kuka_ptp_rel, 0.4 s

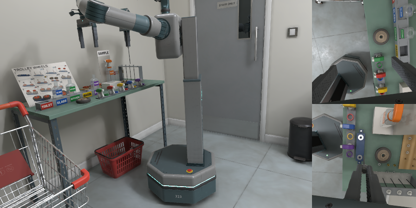R joints 103 48 -75 129 -67 104 26, 431 -218 1196, 0 -1 -100, 86 -51 0, 11. L joints 111 58 -86 113 -71 105 -58, 510 328 1217, 0 0 -100, 90 -43 0, 128. Torso joints 774. Base. Camera -223 1755 1222, 21 -94 -26, -98 -20 -8

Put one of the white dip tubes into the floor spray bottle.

R: PTP_REL {A1 1.68, A2 -13.22, A3 -6.22, A4 -14.16, A5 -4.14, A6 -3.30, A7 -2.19}
R: GRIP(6.9)
L: PTP_REL {A1 -0.01, A2 0.05, A3 0.00, A4 0.14, A5 -0.01, A6 -0.04, A7 0.08}
